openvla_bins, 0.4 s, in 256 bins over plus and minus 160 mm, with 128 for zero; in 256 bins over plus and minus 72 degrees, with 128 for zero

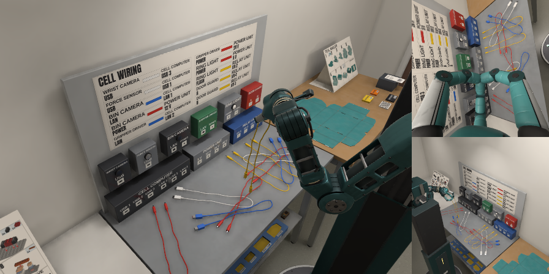R 204 -69 925, -2 13 99, -9 99 -13, 0, tips 0 -7 137, 7 4 138, -7 4 137. Base. Camera 976, 1 -79 -61

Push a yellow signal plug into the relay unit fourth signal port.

128 128 128 128 128 128 8 128 128 128 128 128 128 128 128 128 128 128 128
